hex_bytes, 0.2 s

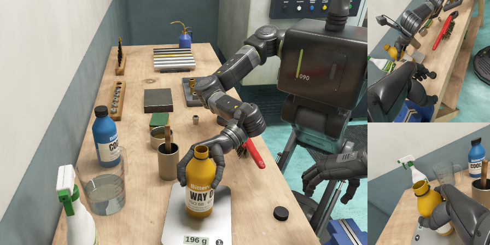R 35 511 546, -19 49 -85, -98 -4 20, 58, tips 19 12 124, 18 85 125, 5 85 126, -13 89 122, -28 88 110. L 338 526 524, 0 100 0, 84 0 -55, 56, tips 15 -11 124, 21 -82 126, 3 -82 125, -12 -82 121, -28 -85 109. Camera 642, 0 53 85, 100 1 0

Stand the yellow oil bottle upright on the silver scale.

80080080080080080060880A7F08007FE81A8007FF82C80180080F80080080E80080080080080080080069E800800800800800800800800800800800800800800800
